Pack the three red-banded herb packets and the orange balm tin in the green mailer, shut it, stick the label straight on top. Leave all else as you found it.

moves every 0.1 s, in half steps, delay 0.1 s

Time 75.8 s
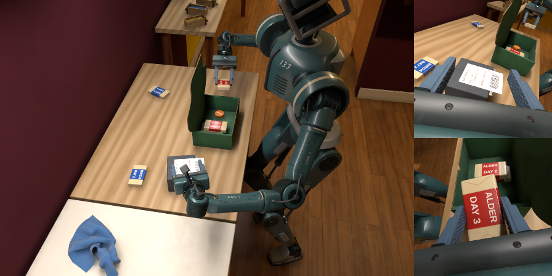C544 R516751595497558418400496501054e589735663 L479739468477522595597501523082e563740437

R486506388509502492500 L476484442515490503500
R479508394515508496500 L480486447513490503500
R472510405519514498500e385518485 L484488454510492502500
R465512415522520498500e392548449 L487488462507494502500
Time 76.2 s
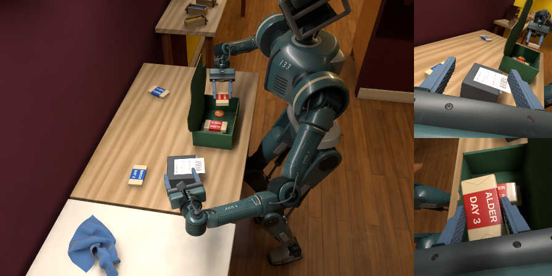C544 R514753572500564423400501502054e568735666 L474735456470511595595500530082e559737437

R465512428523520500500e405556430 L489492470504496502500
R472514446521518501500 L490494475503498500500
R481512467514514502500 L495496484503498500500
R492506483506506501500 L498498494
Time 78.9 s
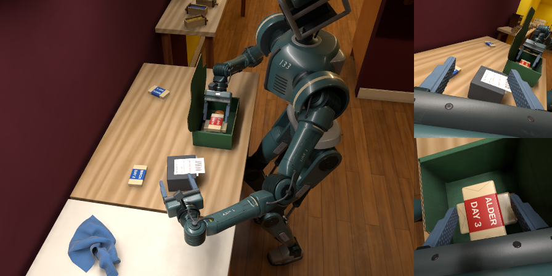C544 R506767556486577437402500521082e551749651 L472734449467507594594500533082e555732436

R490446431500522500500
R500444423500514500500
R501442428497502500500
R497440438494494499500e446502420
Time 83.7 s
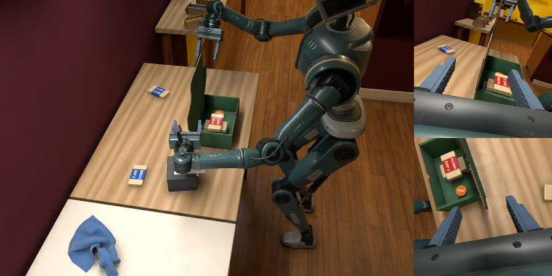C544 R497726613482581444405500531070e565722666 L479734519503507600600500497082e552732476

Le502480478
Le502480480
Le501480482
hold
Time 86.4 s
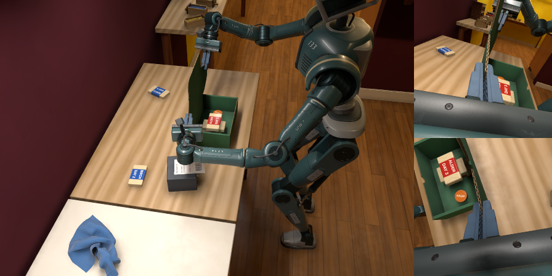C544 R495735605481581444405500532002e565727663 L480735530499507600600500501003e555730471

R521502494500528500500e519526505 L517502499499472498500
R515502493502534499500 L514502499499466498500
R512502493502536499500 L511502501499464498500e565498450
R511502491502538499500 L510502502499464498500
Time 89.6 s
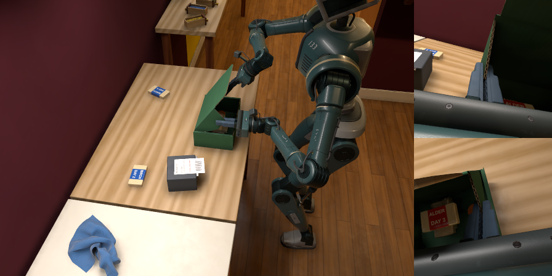C544 R521749589435575513522502598003e557715657 L506748535401496514514498599003e586740458

R507526502e501500502 L505526496
Re500502500
L499514498497498493500
L499512498
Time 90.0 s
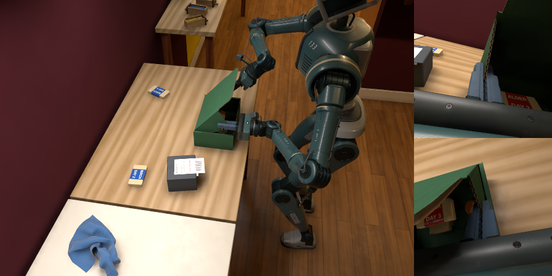C544 R522752589434574513520501598002e557714658 L507751534401497515515499599002e587739457

R498512501
R498512501501502492540
R498514501501502492540e499496498
R499504498501500494540e495486497
R512484496500500497540e489470496
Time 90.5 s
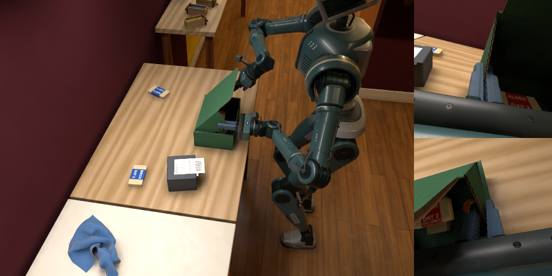C544 R522754590436576513521500598016e557714658 L507751534401497515515499599002e587739457

R523470494499500498540e485456494
R530460496499498498540e486448498
R531458501500496497537e490448503
R526450500502484490500e496438514
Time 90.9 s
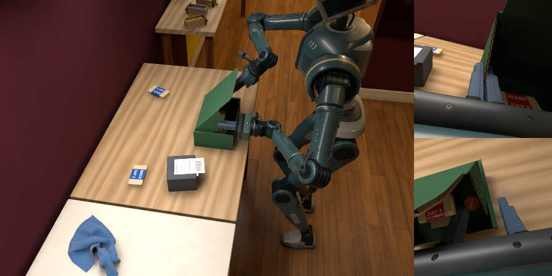C544 R526748589437577513520500598052e554706657 L507751534401497515515499599002e587739457

R519440498502470483500e506438533
R509434492504460479500
R500434484505452478500
R494436477506448482500
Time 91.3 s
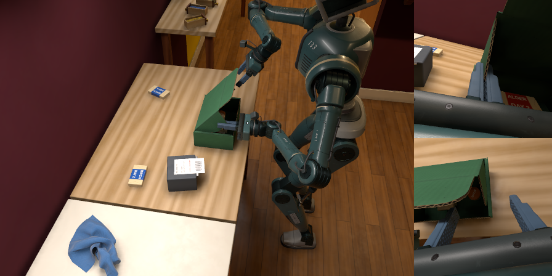C544 R531735589444583502500497600080e555693662 L507751534401497515515499599002e587739457

R489438473507448487500
R483444470507448492500
R477446465506446495500
R471452464506446501500
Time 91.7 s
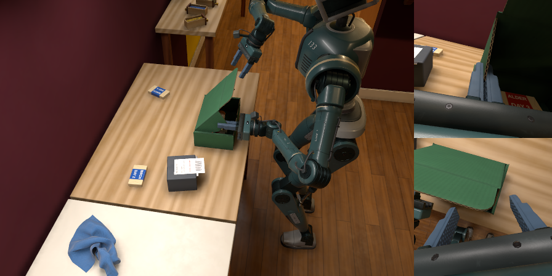C544 R529722583455588487462494592080e556686664 L507751534401497515515499599002e587739457

R466460461502446506500
R460466457500446510500
R455472457498446514500
R451482455494448518500
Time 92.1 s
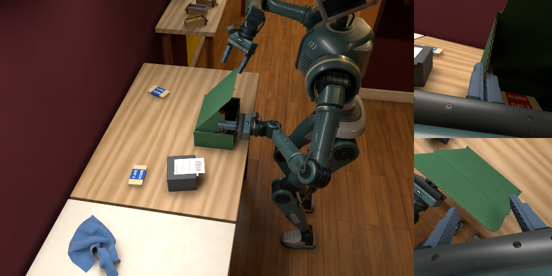C544 R522713574461588472429491570080e555683662 L507751534401497515515499599002e587739457

R450492453492450519500
R446502449491450520500
R448512445489452519500
R461524442490458516500
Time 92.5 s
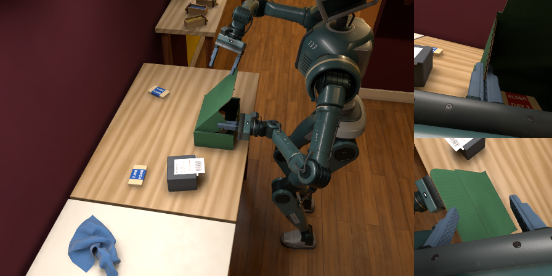C544 R511710564464580452409483539080e553688658 L507751534401497515515499599002e587739457

R478532444493466513500
R500534459496480508500
R519532472500492503500
R529534485500498497500
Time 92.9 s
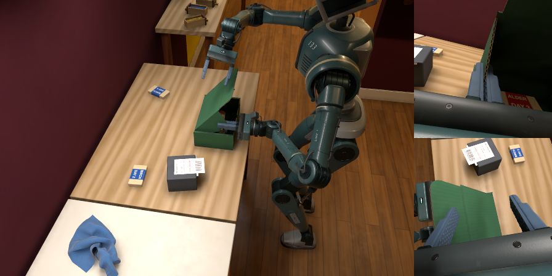C544 R506716553471574440404476517080e551696652 L507751534401497515515499599002e587739457

R531540491498500494500
R524548498498500491500
R517556499500500487500
R506560501500500487500
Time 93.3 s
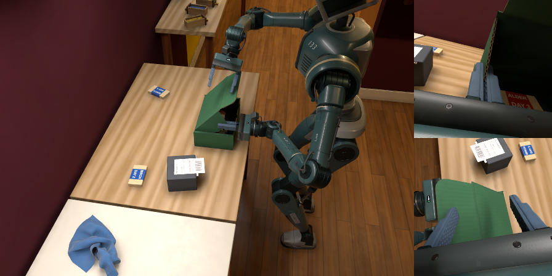C544 R512723550474574438403480516080e552700653 L508751534401497515515499599002e587739457

R494562502500500487500
R484556505501502492500
R480546504502502496500
R484530503
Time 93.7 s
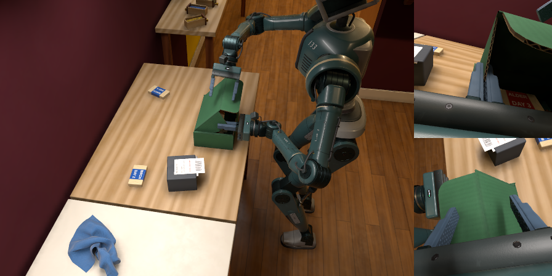C544 R513734550482576437402490516081e552706652 L507751534401498515515500599002e587739457

R491514502
hold
hold
L499506498499498496528
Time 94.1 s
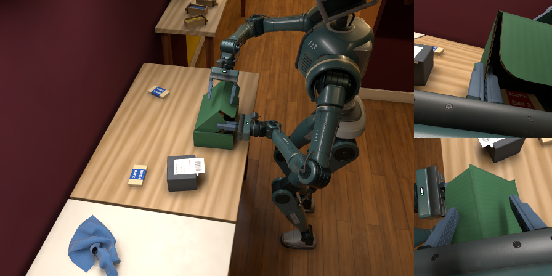C544 R511737551482576437402490516081e553708652 L507751534401498515515500599002e587739457

L502508499
L517506496
L536498497
L549496494
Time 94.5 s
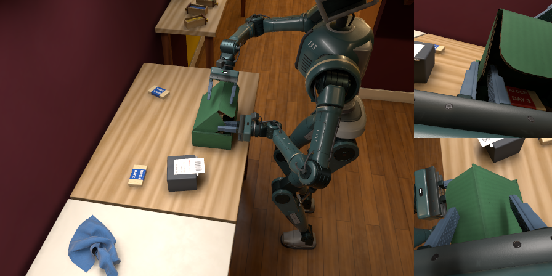C544 R511737550482576438402490516081e553708652 L509752534401499514514500599021e588739456

L550496485
L534488462
L515478436
L502470411499500498500
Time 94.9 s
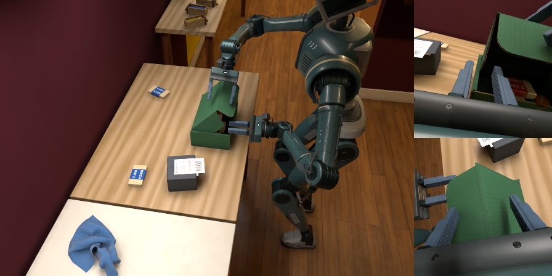C544 R511737550482576438402490516080e553708652 L518751530401500514514500599030e592734451

L494468394499498496500
L479468388501496492500
L461474395502496486500
L440488422498496476500
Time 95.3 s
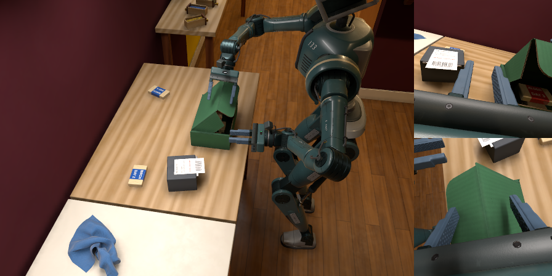C544 R511737550482576438402490516080e553708652 L517744508401504513513499599030e591704439

L425498455499496467500
L423506487501496463500
L433510513501498463500
L447510530501498466500
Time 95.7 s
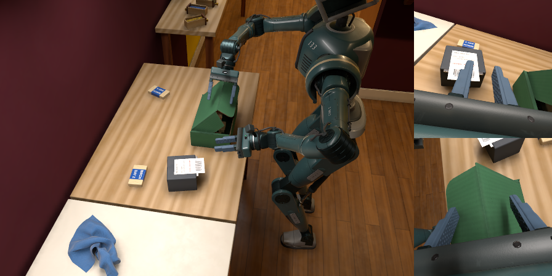C544 R511737550482576438402490516081e553708652 L503743498404525511510497599030e589688439

L450510537501498469500
L451514547500498464500
L448518560499498457500e431614548
L450522579498502450500e398604577
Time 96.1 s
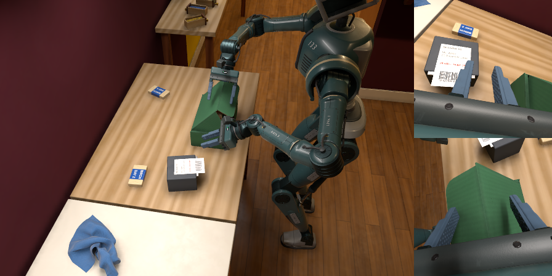C544 R511737550482576438402490516080e553708652 L491745505413548509507494600030e585707441

L452522590496502447500
L458520598494504445500
L465518600493504447500
L474522598491504448500
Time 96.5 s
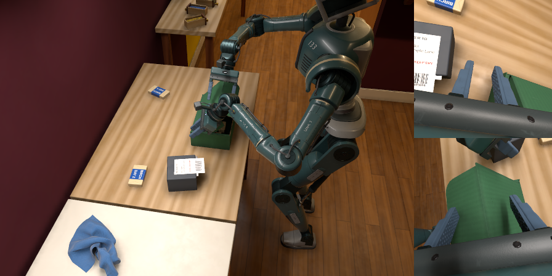C544 R511737550482576438402490516081e553708652 L480749523438578508505494600030e560725462

L481526600491506448500
L489532598491508448500
L500540595490508449500
L511552574491508461500
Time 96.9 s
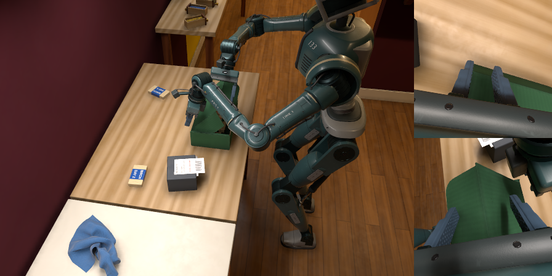C544 R511737550482576438402490516081e553708652 L476755544474596504508498600030e540724490

L518558555495508471500
L520548525497506484500
L518532506
L520520496
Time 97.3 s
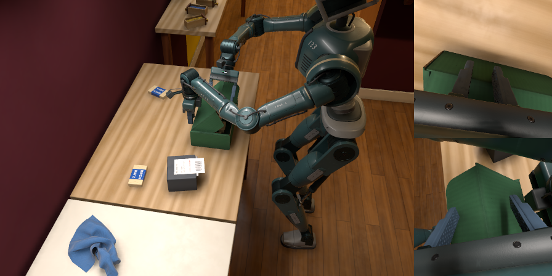C544 R511737550482576438402490516081e553708652 L479766557497600500514501599030e536723506

L522514495
L517510496
L510508497
hold
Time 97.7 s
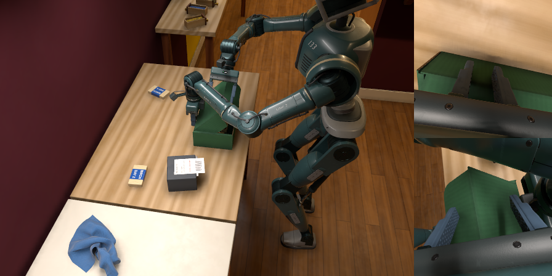C544 R511737550482576437402490516081e553708652 L482768556496600500515501599030e537726504

hold
R494514502501500502500
R494524502500498500500
R488530502502498499500
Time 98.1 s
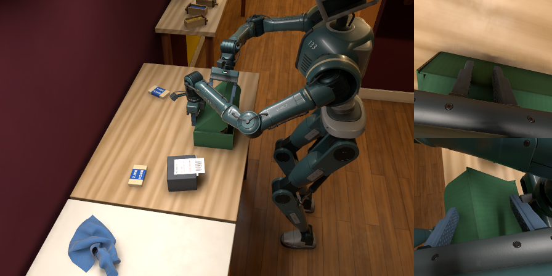C544 R511738550483576437402490516081e553708652 L482768556496600500514500599030e537726504

R483528504
R483526504503500503500
R487528503503502507500
R493526503503502510500
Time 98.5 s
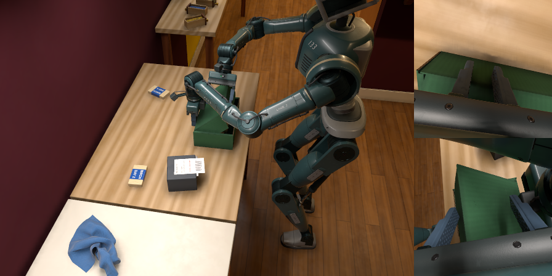C544 R510742550485576437401492514081e553710651 L483768556496600500514500599030e537726504

R495524504502502512500
R495520504503500513500
R497518503504500512500
R497516503503502510500
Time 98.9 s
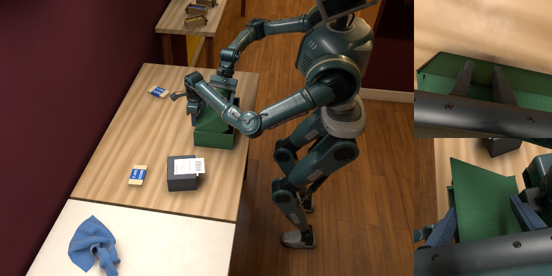C544 R509747550479575437402485514081e554712652 L483768556496600500514500599030e537726504

R498514501503502510500
R500516503503502510500
R501520502500502510500
R504524502501500507500
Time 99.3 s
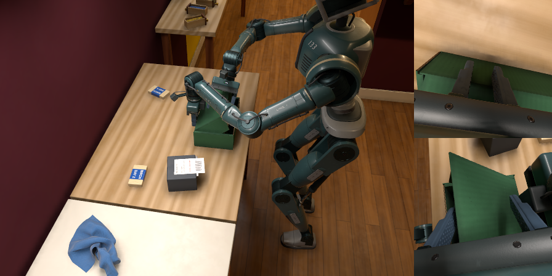C544 R510749550474575439403478514081e555713653 L483768556496600500514500599030e537726504

R504528502501500504500
R504528502501502504500
R501528502
R497520503
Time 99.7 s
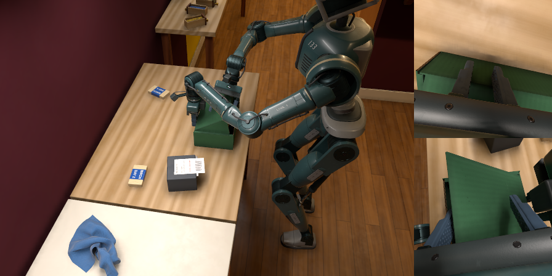C544 R512754550472574439404475514081e556716653 L483768556496600500514500599030e537726504

hold
hold
R493504503
R493504503500500500507 L500502497500498500515
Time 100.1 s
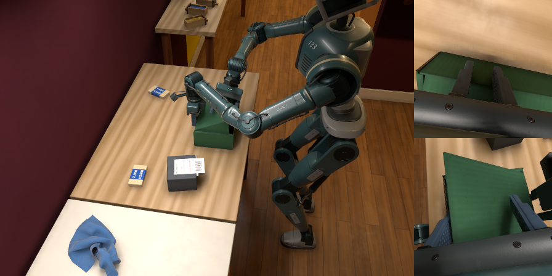C544 R513756550471574440404475514081e556717653 L483768556496600500514500599030e537726504

R495504504499500498500 L493488498501492504500
R497504503498500494500 L487472493503484510500
R501504502498500491500 L484458480504474517500
R503502500498500491500 L488456469508466522500
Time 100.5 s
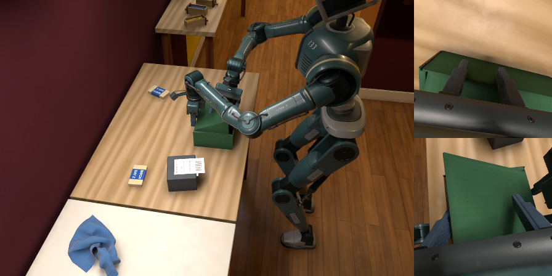C544 R512757550473575439404477514088e556717653 L481765556493600501509500600045e537726503

R506502501498500491500 L496464457511460527500
R508504501500500490500 L501472448513458528500
R520502499 L509482441513458528500
R530498496502500499500 L514488440515458529500
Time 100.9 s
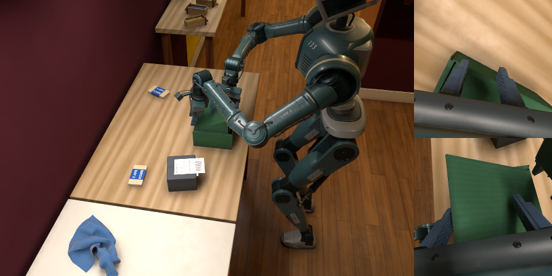C544 R513757550478575438402483514089e556717653 L480757547473596504481491598045e542728491

R536496494501500502500 L518494439518458529500
R539494494500500503500 L520496435520460528500e566526432
R537498495 L523500436521462526500
R532502495 L523502436521462526500
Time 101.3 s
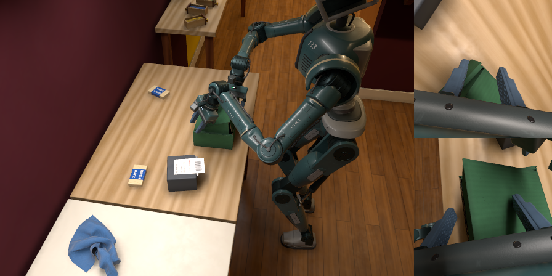C544 R520755549476575438403481514088e557718655 L484755533451587504457471585045e554733475

R523510497502500493500 L524504434524462527500
R513516497501500489500e499500498 L527504435527462527500
R509518498498500488500e499500498 L527506435528464529500
R507516499498500488500e502504499 L525508436528464529500
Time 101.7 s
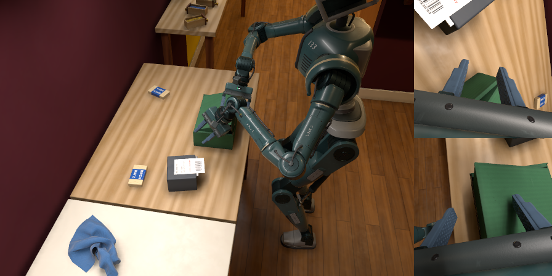C544 R524756549478576438402484514088e557718655 L490756519433574503444447563045e572735460

R504518502498500488500 L527510435530466527500
R503518500500500490500 L528512436530468527500
R501518502500500490500 L525514439531468529500e593504482
R501516502500500490500 L519518441532470530500e598524503
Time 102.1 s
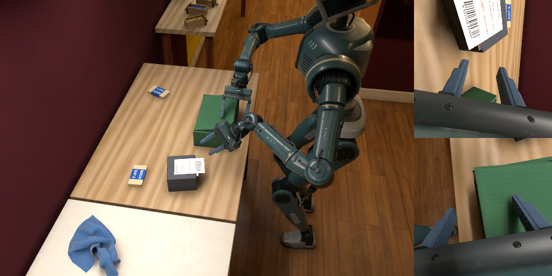C544 R525759548484576437401491514088e558719654 L496757505418558500446423535045e591731450

R501516502499502493500 L513524446531474529500e594540521
R500516500499502493500 L506526454527476524500
R501518502501500492500 L498528468522482518500
R500514503499500493500 L491524482514490514500
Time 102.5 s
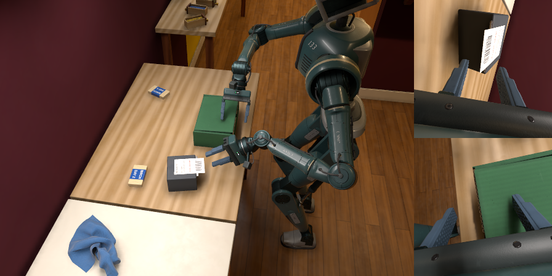C544 R526762548488576436401496515088e558721654 L498761494408540495460409505045e610738453

L491514492506496508500
R501506502
hold
hold
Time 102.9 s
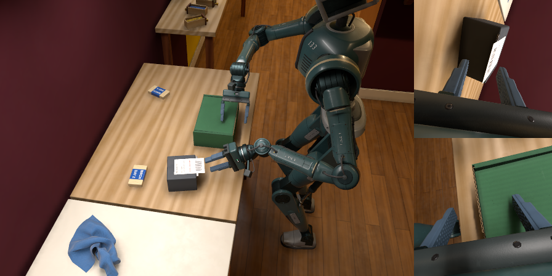C544 R526763548490576436401499514088e558722654 L497765492406534493466406497045e615744458

hold
L483498498500500500489
L466496496
R500506500502500496500 L461496496
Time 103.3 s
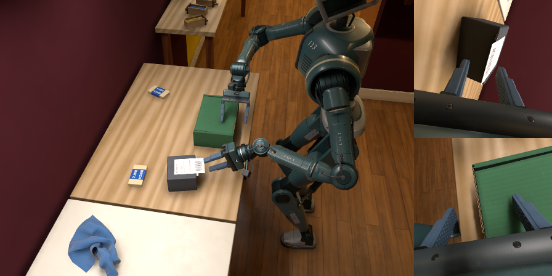C544 R526763548490576436401499514088e558722654 L495764491406534493466406497038e613744458

L466496496
L480498498
hold
hold
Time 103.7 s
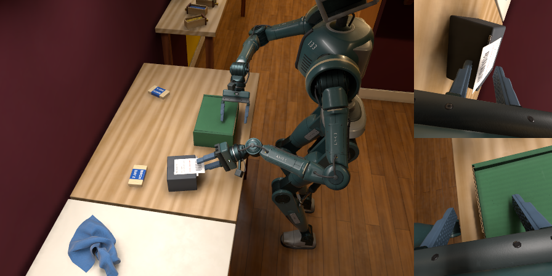C544 R526763548490576436401499514088e558722654 L489763491406534493466406497034e607744458

hold
R503484503502500499460 L499500498500500500466
R502462509502502499460 L497498500
R491444530499506498460 L500498500
R481444559499510498460
